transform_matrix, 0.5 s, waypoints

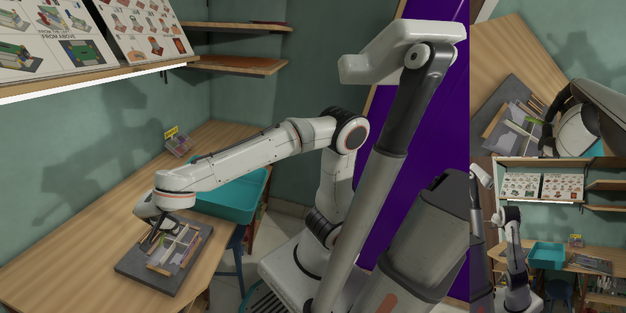R 326 454 112, 12 -33 -94, 89 45 -4, 0, tips 25 54 155, 27 78 157, 9 64 89, -15 61 80, -32 59 72. Base. Camera -177 585 652, 69 -52 -49, -58 -81 4
matrix: -0.431 0.894 0.120 0.326 0.834 0.446 -0.326 0.454 -0.345 -0.040 -0.938 0.112; gripper: 0.000; thumb: 0.025 0.054 0.155; index: 0.027 0.078 0.157; middle: 0.009 0.064 0.089; ring: -0.015 0.061 0.080; little: -0.032 0.059 0.072
base: 0.000 0.000 0.000

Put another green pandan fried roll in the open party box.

matrix: -0.434 0.894 0.113 0.318 0.837 0.446 -0.317 0.471 -0.334 -0.043 -0.942 0.097; thumb: 0.026 0.059 0.153; index: 0.027 0.074 0.155; ring: -0.015 0.061 0.079; little: -0.030 0.059 0.073
